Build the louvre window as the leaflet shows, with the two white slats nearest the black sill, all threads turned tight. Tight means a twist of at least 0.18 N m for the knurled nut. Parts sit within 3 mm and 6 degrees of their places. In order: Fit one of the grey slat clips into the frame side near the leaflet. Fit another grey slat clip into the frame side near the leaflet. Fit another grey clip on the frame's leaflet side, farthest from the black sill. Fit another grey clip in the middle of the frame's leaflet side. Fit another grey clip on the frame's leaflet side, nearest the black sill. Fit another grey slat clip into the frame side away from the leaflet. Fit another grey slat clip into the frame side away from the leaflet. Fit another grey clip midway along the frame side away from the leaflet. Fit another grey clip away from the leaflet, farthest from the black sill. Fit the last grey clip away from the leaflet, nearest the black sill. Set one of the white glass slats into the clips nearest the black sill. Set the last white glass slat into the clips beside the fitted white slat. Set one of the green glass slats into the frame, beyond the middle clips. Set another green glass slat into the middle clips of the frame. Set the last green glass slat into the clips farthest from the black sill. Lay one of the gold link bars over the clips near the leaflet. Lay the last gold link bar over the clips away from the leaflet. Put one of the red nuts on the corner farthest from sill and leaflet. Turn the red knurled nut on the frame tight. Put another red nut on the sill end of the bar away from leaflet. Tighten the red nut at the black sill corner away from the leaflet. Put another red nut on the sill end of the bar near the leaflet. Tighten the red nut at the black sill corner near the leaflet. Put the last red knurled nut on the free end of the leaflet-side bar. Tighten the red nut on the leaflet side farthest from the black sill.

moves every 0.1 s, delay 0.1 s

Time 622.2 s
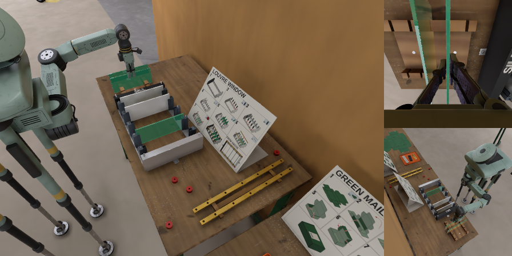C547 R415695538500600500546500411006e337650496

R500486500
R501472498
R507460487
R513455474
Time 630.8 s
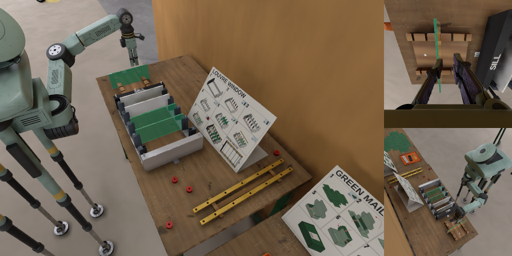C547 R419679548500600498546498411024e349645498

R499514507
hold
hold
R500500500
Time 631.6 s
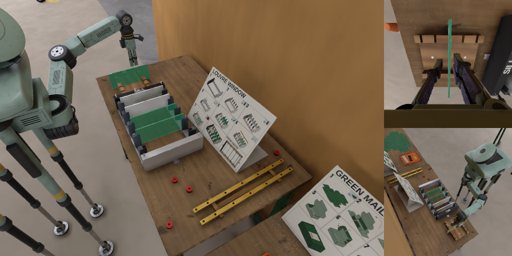C547 R416683553500600500546500411023e348647499

R483520489501500500500
R490525493
R496523497
R499515499499500500482
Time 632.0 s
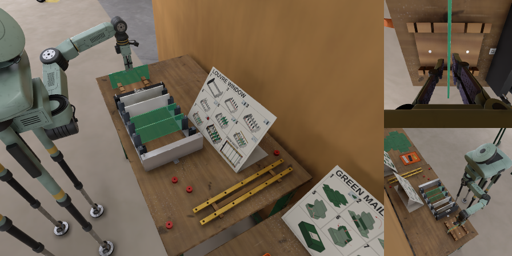C547 R410690549500600501546501411018e338650497

R500507500
hold
hold
hold
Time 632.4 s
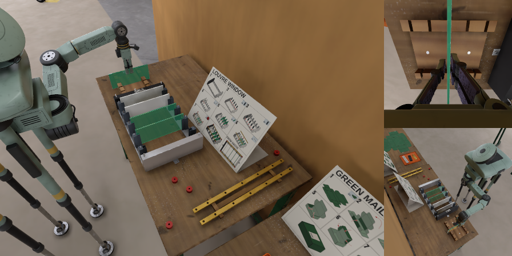C547 R410695548500600500546500411007e337652497

hold
hold
hold
R500492500
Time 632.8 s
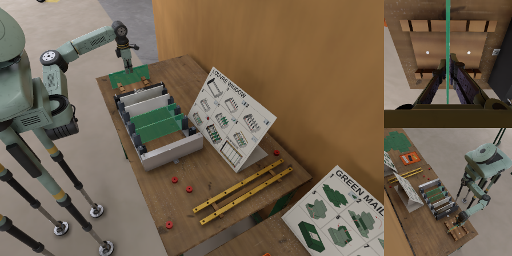C547 R410695548500600500546500411006e337652497

R500479500
R504466493
R510459479
R518461465
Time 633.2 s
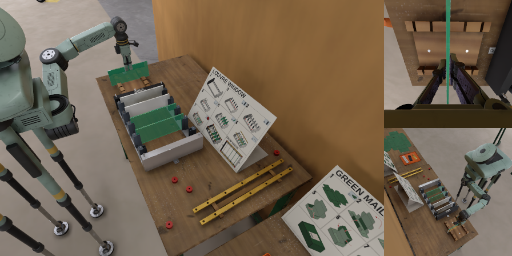C547 R410687547500600500546500411006e339649497

R524468454
R527474449500500499500
R527476448
R528476447e512490500
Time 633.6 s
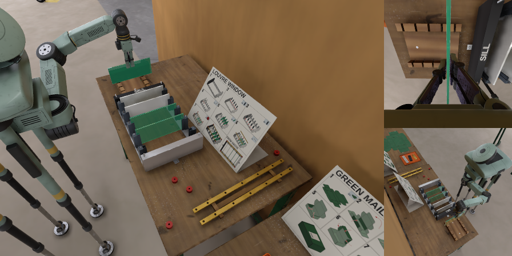C547 R419674530500600501546501411006e340640494

R528477447e517495503
R528480447500501499500e519494503
R529483445e523494503
R529487444e525492502
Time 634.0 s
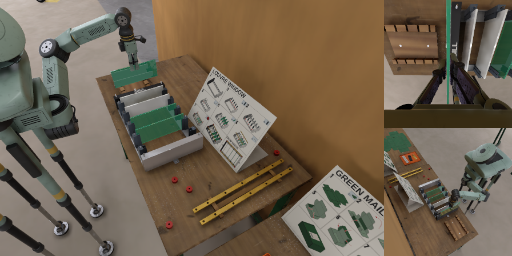C547 R430665508501600501546500411006e346636494

R530494444e527491501
R530497444500500499500e530493501
R529498444
R530498443
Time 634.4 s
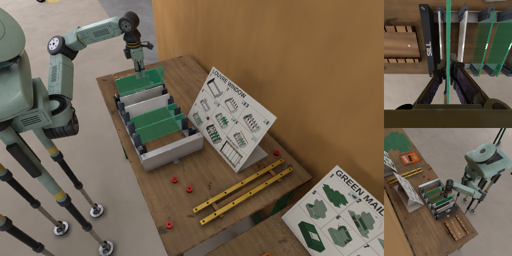C547 R442661484502600502546501411006e358633494

R530498444500500499500e538490496
R530499444e545498498
R530499443e547496494
R530499444499500499500e551500492
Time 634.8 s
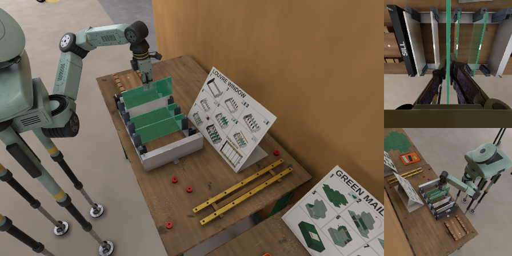C547 R455661460503600502546501411006e374629493

R529498444e552500488
R529501445500500499500e556505486
R529505445e552502481
R526512451500500499500e545505481
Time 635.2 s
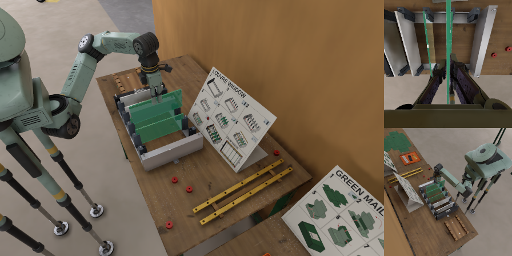C547 R467661436504600502546500411006e397629487

R522518459e541514485
R514521473e528516493
R507521487
R502514497500500499500
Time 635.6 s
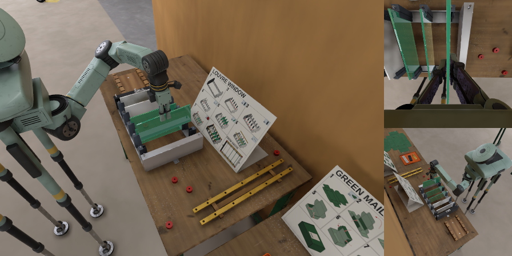C547 R476668419504600502546500411006e414633480

R500506500
hold
hold
hold
